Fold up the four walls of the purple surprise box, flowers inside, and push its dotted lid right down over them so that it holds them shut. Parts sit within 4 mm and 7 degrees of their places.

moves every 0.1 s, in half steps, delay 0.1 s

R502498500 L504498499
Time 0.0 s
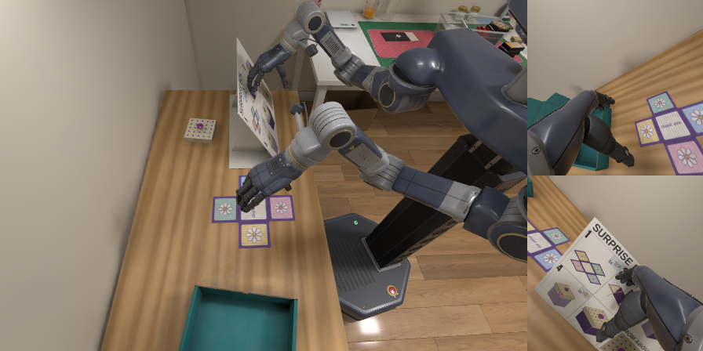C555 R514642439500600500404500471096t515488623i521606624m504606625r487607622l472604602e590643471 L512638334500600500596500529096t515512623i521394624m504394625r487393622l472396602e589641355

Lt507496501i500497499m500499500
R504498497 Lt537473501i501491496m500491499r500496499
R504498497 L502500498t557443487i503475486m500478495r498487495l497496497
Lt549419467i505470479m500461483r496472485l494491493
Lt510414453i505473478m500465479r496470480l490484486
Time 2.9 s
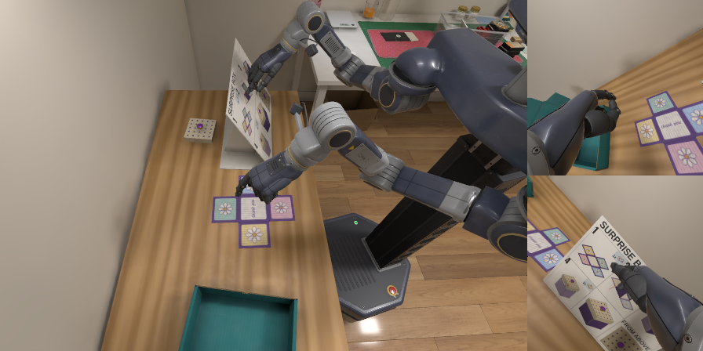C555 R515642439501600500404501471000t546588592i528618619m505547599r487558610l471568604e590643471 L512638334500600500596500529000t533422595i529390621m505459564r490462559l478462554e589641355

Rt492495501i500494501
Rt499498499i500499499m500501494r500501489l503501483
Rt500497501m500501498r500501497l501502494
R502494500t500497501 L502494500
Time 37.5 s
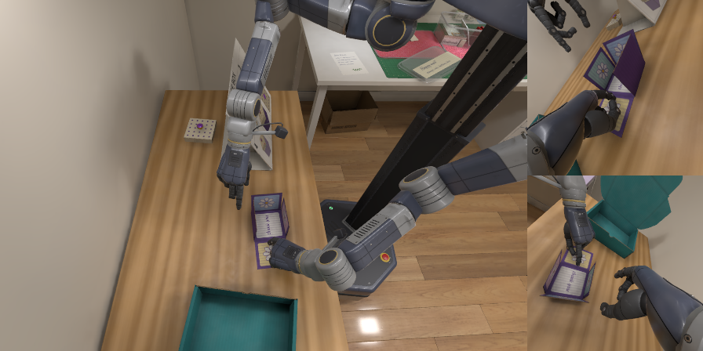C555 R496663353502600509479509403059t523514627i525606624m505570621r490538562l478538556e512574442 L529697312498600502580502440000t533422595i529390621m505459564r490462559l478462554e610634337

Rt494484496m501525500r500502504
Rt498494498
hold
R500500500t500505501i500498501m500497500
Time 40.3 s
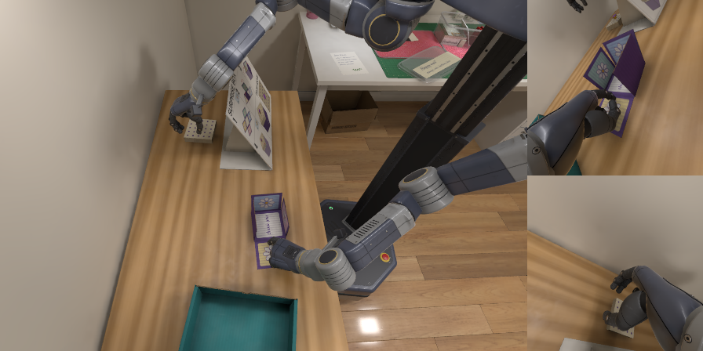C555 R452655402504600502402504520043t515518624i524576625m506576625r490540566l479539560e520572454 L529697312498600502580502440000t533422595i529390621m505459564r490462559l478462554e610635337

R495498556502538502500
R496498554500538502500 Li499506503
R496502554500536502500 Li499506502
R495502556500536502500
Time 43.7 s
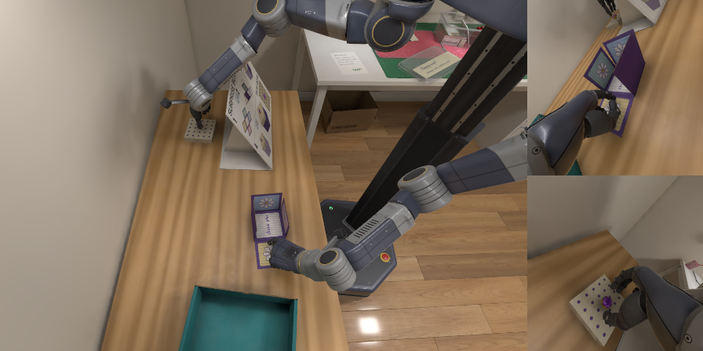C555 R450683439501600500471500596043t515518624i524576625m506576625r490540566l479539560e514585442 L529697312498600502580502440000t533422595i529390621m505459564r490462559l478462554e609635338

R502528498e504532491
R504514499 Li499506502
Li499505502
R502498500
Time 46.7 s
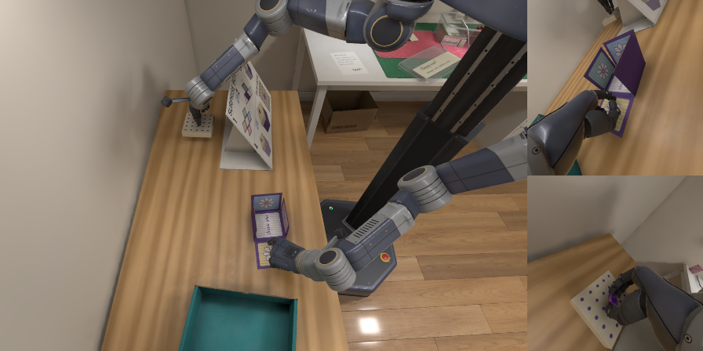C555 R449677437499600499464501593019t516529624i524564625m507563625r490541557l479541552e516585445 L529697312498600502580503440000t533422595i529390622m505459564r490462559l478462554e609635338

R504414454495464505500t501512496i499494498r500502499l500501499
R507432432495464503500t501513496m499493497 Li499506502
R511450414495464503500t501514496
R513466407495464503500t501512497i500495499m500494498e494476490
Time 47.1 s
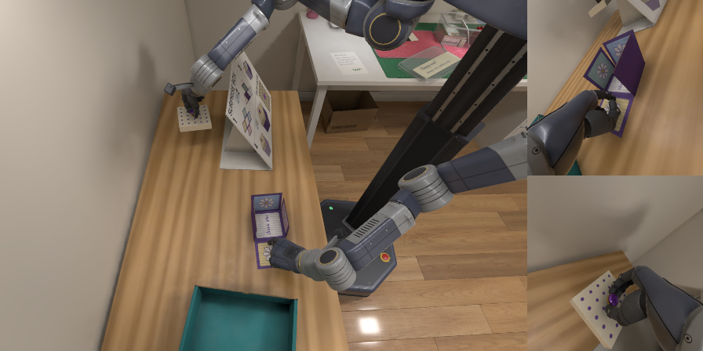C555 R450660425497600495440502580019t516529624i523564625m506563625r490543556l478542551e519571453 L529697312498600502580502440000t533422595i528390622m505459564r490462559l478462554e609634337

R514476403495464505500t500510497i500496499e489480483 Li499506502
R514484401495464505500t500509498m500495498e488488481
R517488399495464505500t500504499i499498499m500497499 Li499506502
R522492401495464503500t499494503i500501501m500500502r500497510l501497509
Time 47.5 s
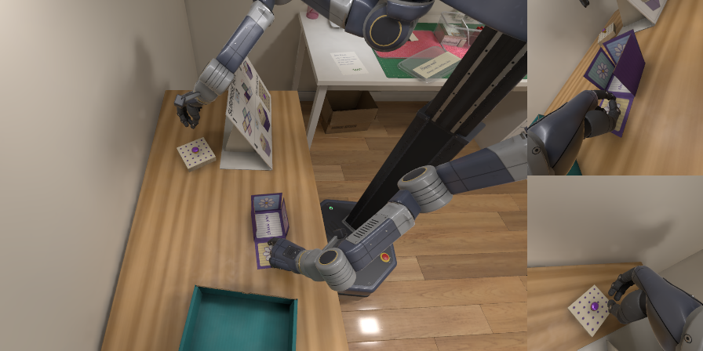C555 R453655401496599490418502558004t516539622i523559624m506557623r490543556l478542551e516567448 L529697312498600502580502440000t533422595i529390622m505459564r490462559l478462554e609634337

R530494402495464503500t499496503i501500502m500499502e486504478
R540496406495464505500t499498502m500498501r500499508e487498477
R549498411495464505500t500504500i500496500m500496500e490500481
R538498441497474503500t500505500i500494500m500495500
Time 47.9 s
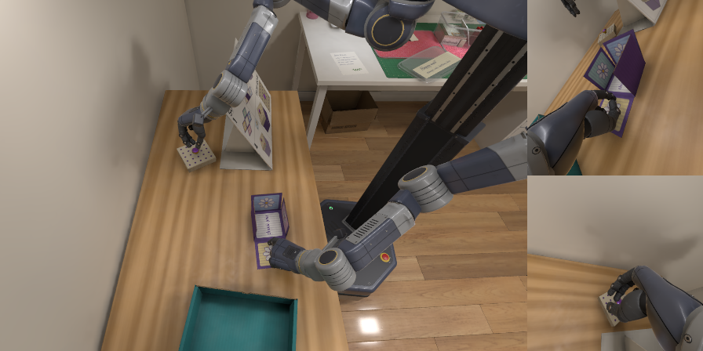C555 R460655383496599486407501536007t515536624i524560626m506556625r490540566l479539559e514567445 L529697312498600502580502440000t533422595i529390621m505459564r490462559l478462554e609634337

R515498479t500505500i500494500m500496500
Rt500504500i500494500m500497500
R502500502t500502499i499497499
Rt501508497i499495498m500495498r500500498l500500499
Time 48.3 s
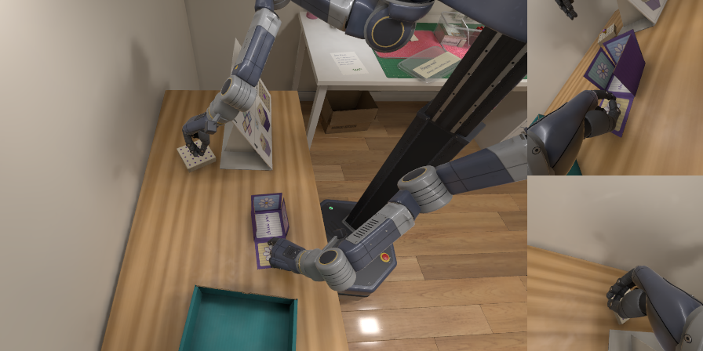C555 R463655378496599485404501528000t515541624i524553626m506551625r490540566l479539560e513567443 L529697312498600502580502440000t533422595i529390621m505459564r490462559l478462554e609635338

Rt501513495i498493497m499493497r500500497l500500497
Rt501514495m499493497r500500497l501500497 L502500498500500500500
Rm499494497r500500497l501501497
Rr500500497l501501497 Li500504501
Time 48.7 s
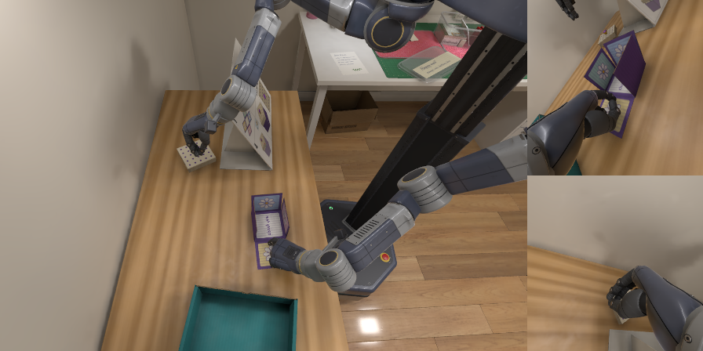C555 R463655378496599485404501529000t515543623i523551625m506549625r490540563l479539557e513567444 L529697312497600503580504440000t533422595i528393622m505459564r490462559l478462554e609635338

Rr500500497 L504500501
Rr500500497l500500498 Li500502500
R498498508500508500500t501508497i499497499m500498498r500500499 Li500501500
R492500525502524498500t500494500i501509501m500510501r500500502l500500502
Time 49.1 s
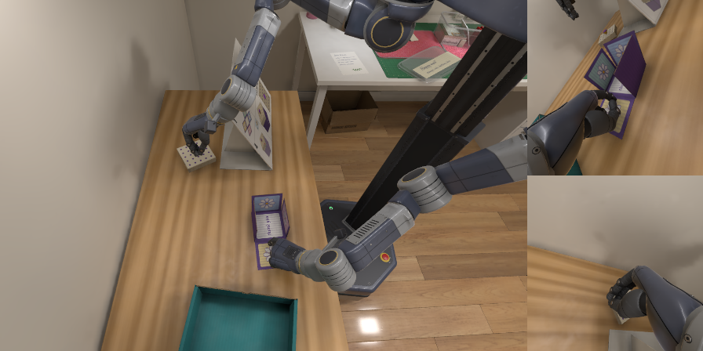C555 R463655378496599485405501531000t515544623i523551625m506550625r490540559l479540554e513567444 L529696312498600502580503440000t533422595i528393622m505459564r490462559l478462554e609635338

R487500538505534497500t500479501i502519501m500522501r500498503l500500503
R485500540503536495500t500476501i503522501m500526502r500500505l500499503e494502488
R485500540503536497500t500479501i500517500m500517500l500500502e493504486
R484500542505538497500t500490500r500501503l500500502e493506486 Li500501500
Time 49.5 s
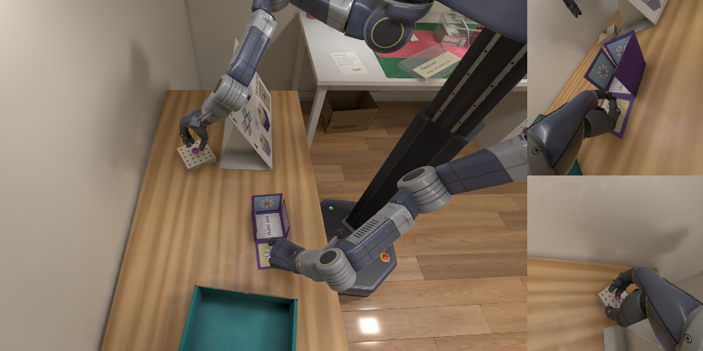C555 R459655387495599489416502555038t515521624i526573626m506575626r490540564l479539557e513568442 L529696312498600502580503440000t533422595i528393622m505459564r490462559l478462554e609635338

R484502542505538495500i498503499l500500502e493508486
R485504540505536495500e494512488
R485504540505536497500l500500501e494512488
R485506540503536497500e493516486 Li500501501
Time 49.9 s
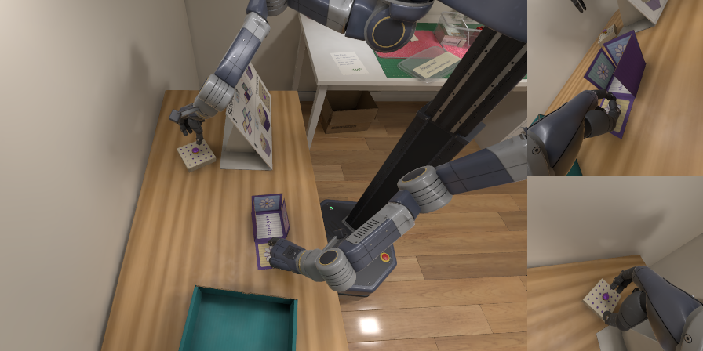C555 R456656395496600493433503574044t515517624i524576625m506576626r490540566l479539559e512570440 L529697312498600502580503440000t533422595i529392621m505459564r490462559l478462554e609635338

R485510538503538497500e490514479
R488516536505538497500e489522475 Li500500501e498502500
R489522532505536497500e490532473 Li500499500
R490530524505536497500e489536465 Li500498500
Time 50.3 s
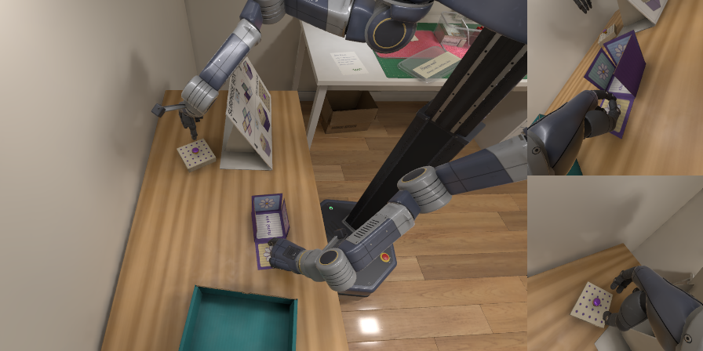C555 R452659404497600496456502590044t515517624i524576625m506576626r490540566l478539559e510573437 L529696312498600502580503440000t533422595i529392622m505459564r490462559l478462554e609635338

R494542517505534497500e489540457
R498552510503532497500e490546453
R501558504503522497500
R502558502502510498500
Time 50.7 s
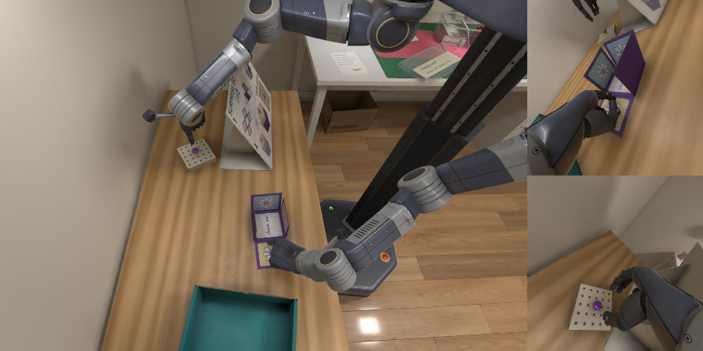C555 R450670407500600499480501598044t515517624i524576625m506576626r490540566l478539559e508582429 L529697312498600502580503440000t533422595i529390622m505459564r490462559l478462554e609635338

R502546500
Li500500499
R504502501
hold
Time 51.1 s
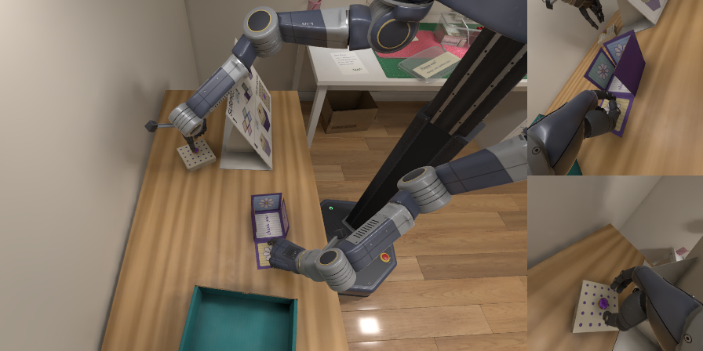C555 R450678407500600500482500598044t515517624i524576625m506576626r490540566l478539559e508589424 L529697312498600502580503440000t533422595i529390621m505459564r490462559l478462554e609635338

hold
R502526500
R502552500
R502552498
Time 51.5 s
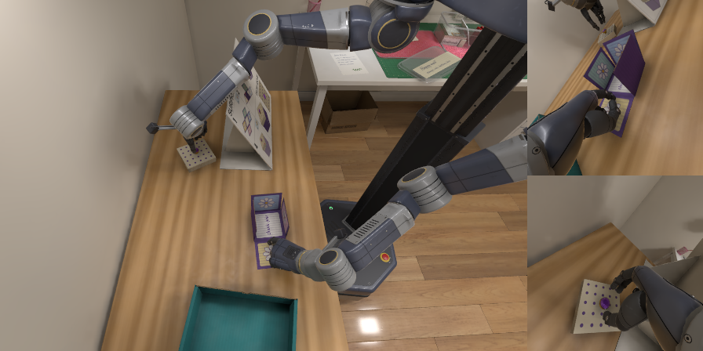C555 R450682407500600500482500598044t515517624i524576625m506576626r490540566l478539559e509590423 L529697312498600502580503440000t533422595i529389621m505459564r490462559l478462554e609635338

R502536500
R504518501e502508484
hold
Rm501500500 Li500501501
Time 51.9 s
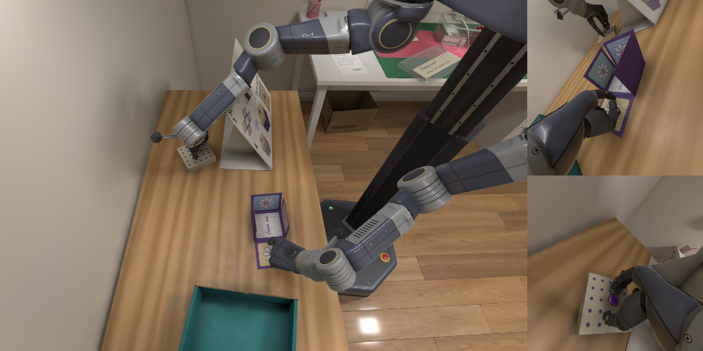C555 R450689407500600500482500598044t515517624i524576625m506576625r490540566l478539559e509596419 L529697312498600502580503440000t533422595i529390621m505459564r490462559l478462554e609635338

hold
Rt500504500i500496500m500496500
Rt500505500i500495500m500495500
Rt500505500m500495500
Rt500504500i500495500m500495500
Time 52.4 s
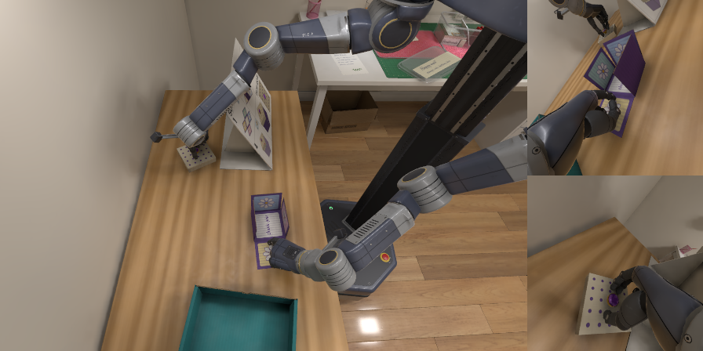C555 R450689407500600500482500598036t515521624i524572625m506572625r490540566l478539559e509596419 L529697312498600502580503440000t533422595i529390621m505459564r490462559l478462554e609635338

Rt500504500i500495500m500495500 Li500501500
Rt500504500i500495500m500495500
Rt500504500i500495500m500495500
Rt500504500i500495500m500495500
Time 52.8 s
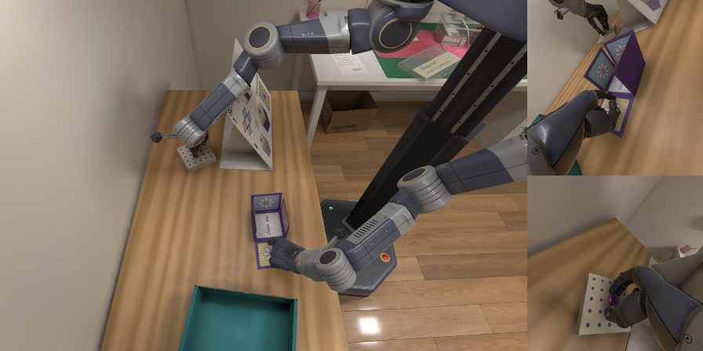C555 R450689407500600500482500598026t515525624i524566625m506566625r490540566l478539559e509596419 L529697312498600502580503440000t533422595i529390621m505459564r490462559l478462554e609635338

Rt500505500i500495500m500495500
Rt499500500i500495500m500499500
Rt500505498i500498499m500498498
Rt501511497i499497498m500495497r500500498l501500498
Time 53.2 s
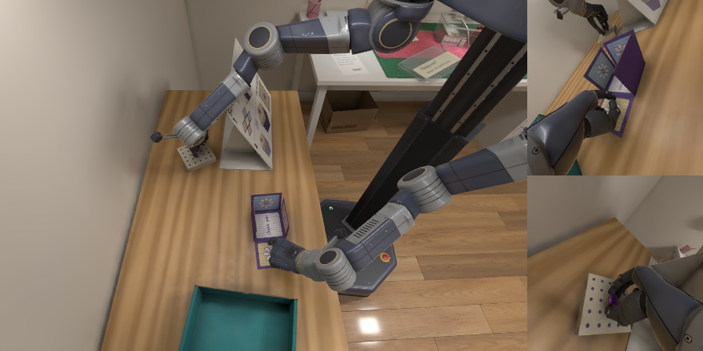C555 R450689407500600500482500598021t515527625i524563626m506563626r490540566l478539559e509596419 L529697312498600502580503440000t533422595i529390621m505459564r490462559l478462554e609635338

Rt502516495i499495498m500493497r500500497
Rt501515496l501500497
Rr500500497
Rt501513497i499493498r500500497l500500498 Li499502501
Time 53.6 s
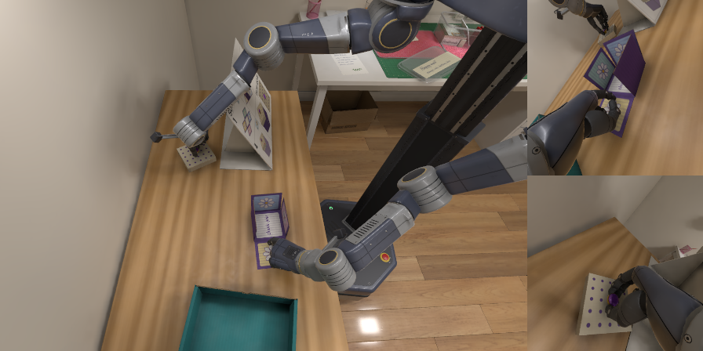C555 R450689407500600500482500598019t515529624i524563625m507563625r491540563l479539557e509596419 L529697312498600502580503440000t533422595i529390621m505459564r490462559l478462554e609635338

Rl500500498
R502494498r500500497l500500498
R502478498
R502460498500498502500r499501497l500501498
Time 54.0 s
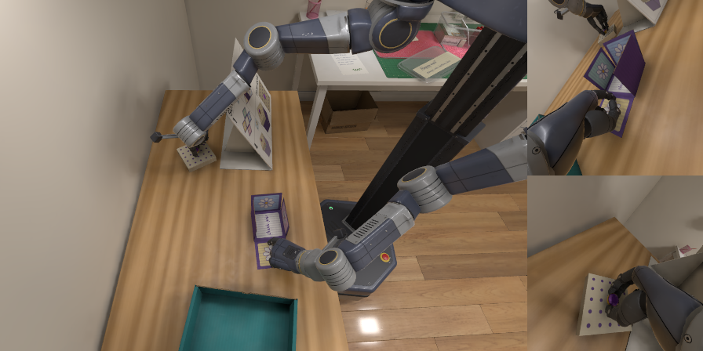C555 R450689407500600500482500598019t515529624i524562625m507563625r491540560l479539554e509595419 L529697312498600502580503440000t533422595i528390621m505459564r490462559l478462554e609635338

R503448495499484504500
R503444488499470504500
R505444487499464504500r500501499l500501498 Li500501500
R506444483499462504500e503450540
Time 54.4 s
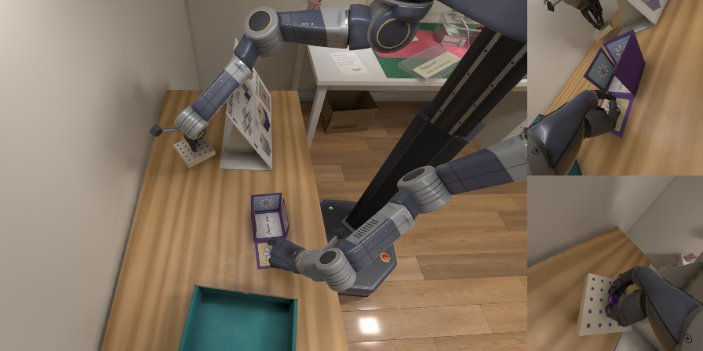C555 R450677405498600499467500595019t515529624i524562625m507563625r490541557l478541552e509586429 L529697312498600502580503440000t533422595i528390621m505459564r490462559l478462554e609635338

R507446477497462505500e503450533
R508450473497462505500r500501499e503456525
R509454467499462504500
R511460459499462504500
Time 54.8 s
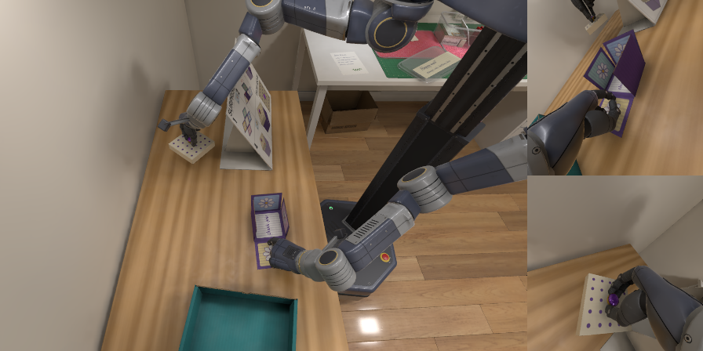C555 R451666400495600497442500581019t515529624i524562625m507563625r490542556l478541551e510575436 L529697312498600502580503440000t533422595i529390621m505459564r490462559l478462554e609635338

R514468454497462505500
R517472453497462505500
R517476451499462506500e502476502 Li500502501
R517478451499464506500
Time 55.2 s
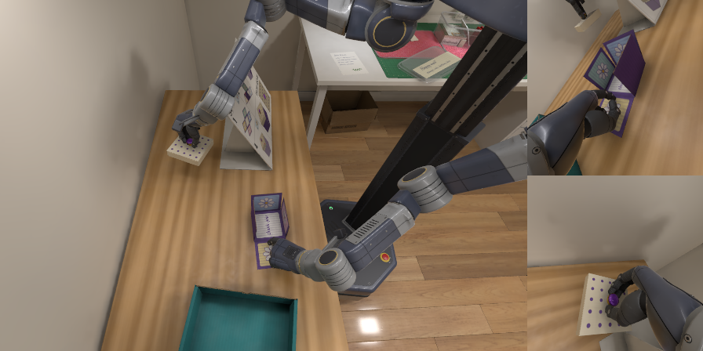C555 R454660392493600494423498564019t515529624i524562625m507563625r490542556l478541551e511572438 L529697312498600502580503440000t533422595i529390621m505459564r490462559l478462554e609635338

R518482449497464503500
R518484449497462503500
R520488449499462506500e500490500 Li500501501
R522488448499462506500e499488496
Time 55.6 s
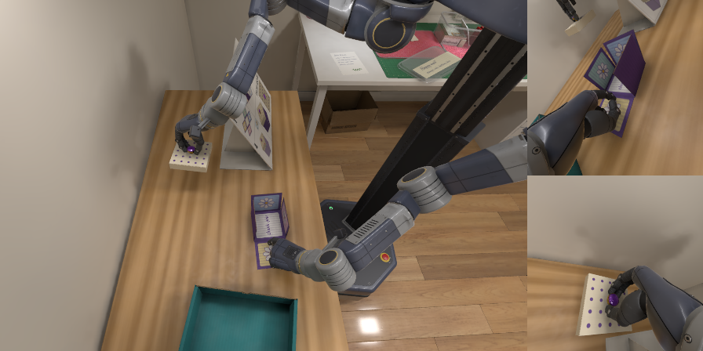C555 R457657380492599490408496540019t515529624i524562625m507563625r490542556l478541551e511568438 L529697312498600502580503440000t533422595i529390621m505459564r490462559l478462554e609635338

R526490448497462505500e499492496
R529492451497462505500 Li501500500
R533492454499464506500 Li500501500
R538496457499464504500
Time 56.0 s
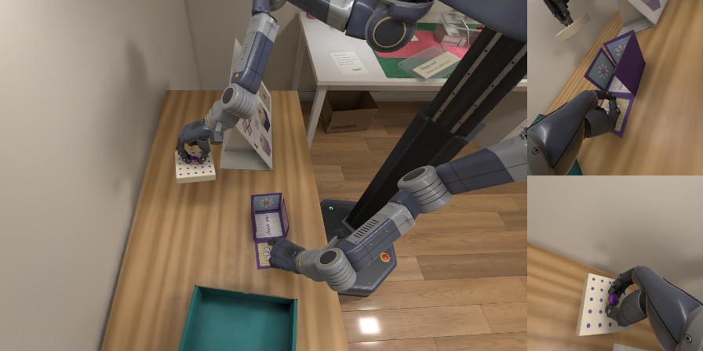C555 R463655368491599486401492508019t515529624i524562625m507563625r490542556l478541551e511566438 L529697312498600502580503440000t533422595i529390622m505459564r490462559l478462554e609635338

R541496462497462503500e503498505 Li500501500
R544498467497462505500e504496509
R550500470497462505500t502513497i498493498r500501500
R553502473499462504500
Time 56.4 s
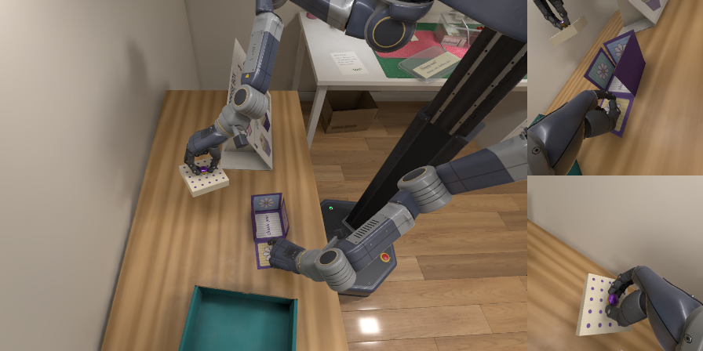C555 R472654359492598482403488480019t515529624i524562625m507563625r490542556l478541551e512566440 L529697312498600502580503440000t533422595i529390621m505459564r490462559l478462554e609634338

R554506477499464504500
R553506481497464505500
R554506486497462505500
R556506486499462506500e508504518 Li499501500
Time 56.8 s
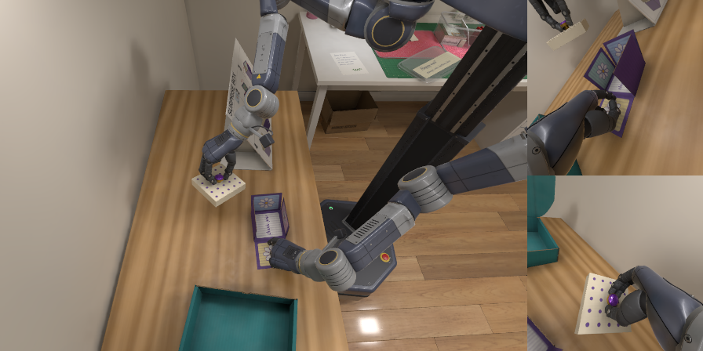C555 R482655355494598480411485457019t516529624i523562625m507562625r490543556l478541551e513568444 L529697312498600502580503440000t533422595i529390621m505459564r490462559l478462554e609634338

R556508488499462504500
R556508488499462504500
R556508490497462503500 Li500501501
R558508490497462505500
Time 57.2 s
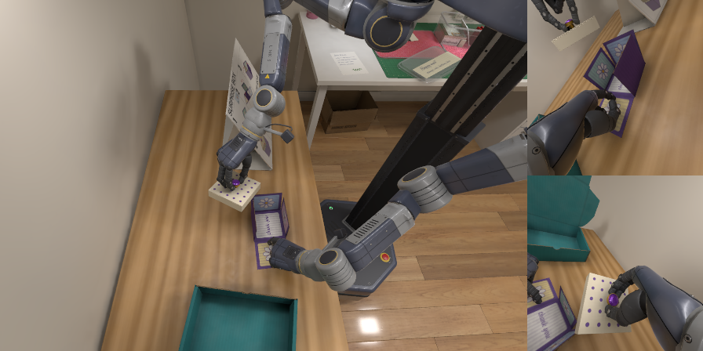C555 R493657352496597477428482433019t516528624i523562625m507562625r490543556l478541551e515569447 L529697312498600502580503440000t533422595i528390621m505459564r490462559l478462554e609635338

R557508492499464506500
R558508490499464504500
R556508490497462503500
R553510491497462503500
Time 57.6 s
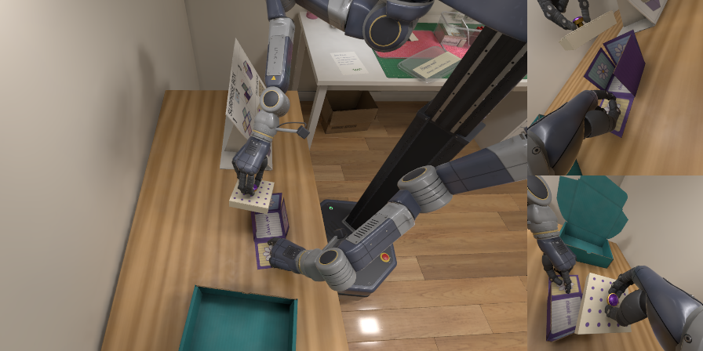C555 R506659350500597475450478416019t516528624i523562625m507562625r490543556l478541551e517572450 L529697312498600502580503440000t533422595i529390622m505459564r490462559l478462554e609635338

R546508494499470504500
R536504494499476504500t501514496m499495498
R521502497500486502500
R508500500 Li500501500
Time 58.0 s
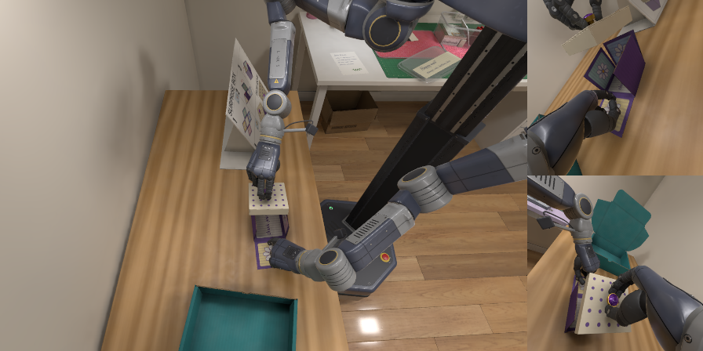C555 R516661348503597474473476407019t516529624i523563625m506563625r490543556l478541551e517574450 L529697312498600502580503440000t533422595i529390622m505459564r490462559l478462554e609635338

hold
hold
R502512502500496498500
R502526502502490498500 L502498500
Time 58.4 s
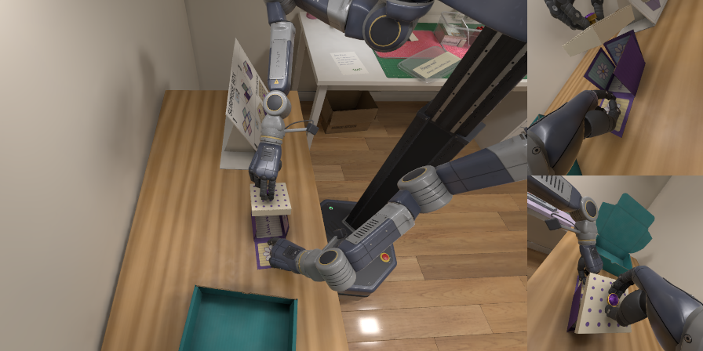C555 R516662349503597474474476406019t516529624i523563625m506563625r490543556l478541551e517574450 L529697312498600502580503440000t533422595i529390621m505459564r490462559l478462554e609635338

R502532498 L502484500
R503532497 L502470498500498500500
R504530499 L508462494497488493500
R504524501t500513496 L511460488495478487500
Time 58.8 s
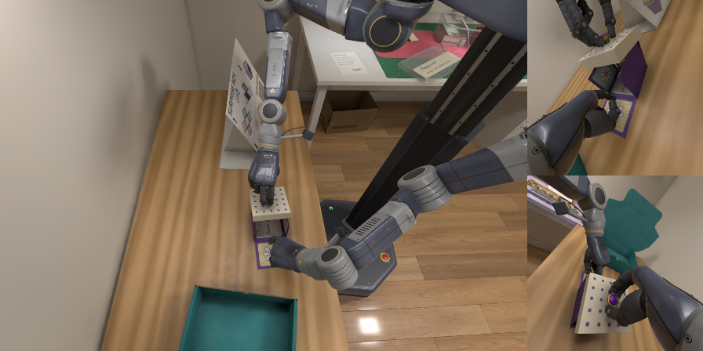C555 R516670348505597475478477405019t516529624i523563625m506563625r490543556l478541551e517581449 L529691311500600501582500443000t533422595i529391622m505459564r490462559l478462554e610635339

R504518501 L514464485495474485500i500499500
R502514500 L515472479495472485500
R502512500 L515480477496472483500
L514484474496472483500
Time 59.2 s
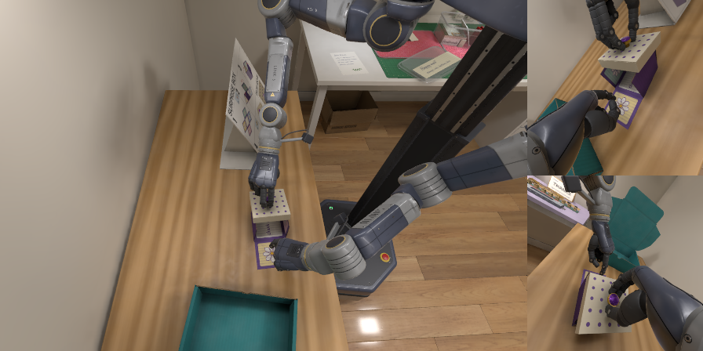C555 R516671349505597475478476405019t515529624i523563625m506563625r490543556l478541551e517583449 L532686308511599499591490459000t533422595i529390621m505459564r490462559l478462554e610635340

L514490474495472485500
L514494474495472485500
L514498476493474484500
L511502478493474484500e485490505
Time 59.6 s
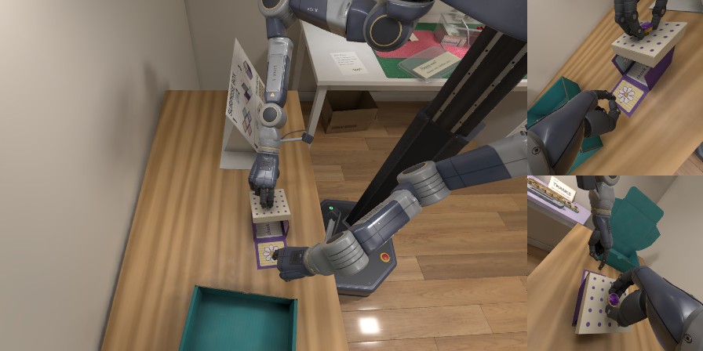C555 R516671348505597475478476405019t515529624i523563625m506563625r490543556l478541551e517583449 L536684302524597499595476482000t533422595i529390621m505459564r490462559l478462554e608634341

L508506483495478487500
L503506488496482489500
L502504492
hold
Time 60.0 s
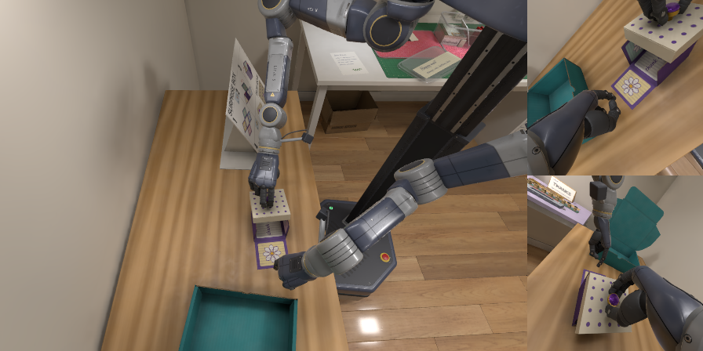C555 R516671348505597475478476405019t515529624i523563625m506563625r490543556l478541551e517583449 L537685299532595500595468496000t533422595i529390621m505459564r490462559l478462554e606632341

L502498498
hold
L502502500500500500500
L502518500498500498500
Rt499513497m500495499 L502532502497500495500
